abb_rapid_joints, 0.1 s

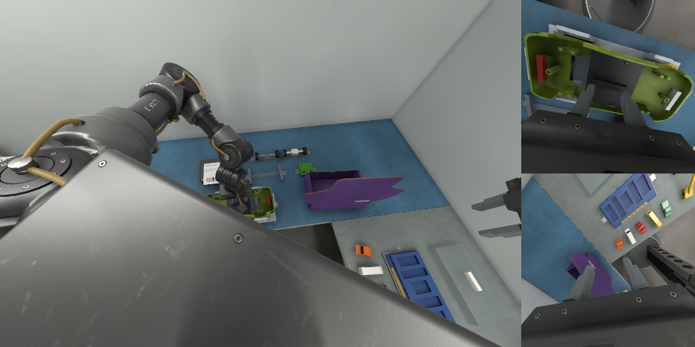R joints 126 55 -125 123 -75 14 55, 430 -379 1220, 0 0 -100, -99 -16 0, 52. L joints 74 30 -125 127 -61 -37 -143, 300 227 933, 0 0 -100, -59 81 0, 47. Torso joints 939. Base. Camera 109 30 1617, 44 22 -87, 45 -89 0
T_ROB_R: MoveAbsJ [126.4,54.8,-125.1,123.4,-75.1,14.4,55.1], vmax, fine, tool0;
T_ROB_R: g_MoveTo 52.4;
T_ROB_L: MoveAbsJ [73.8,30.2,-125.0,126.8,-61.1,-36.6,-142.6], vmax, fine, tool0;
T_ROB_L: g_MoveTo 47.4;
Set_torso [939.4];
Set_base [0.0,0.0,0.0];

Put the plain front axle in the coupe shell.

T_ROB_R: MoveAbsJ [126.4,54.7,-125.1,123.2,-75.1,14.4,55.0], vmax, fine, tool0;
T_ROB_L: MoveAbsJ [79.7,30.6,-123.7,125.8,-62.1,-29.2,-135.0], vmax, fine, tool0;
T_ROB_L: g_MoveTo 21.8;
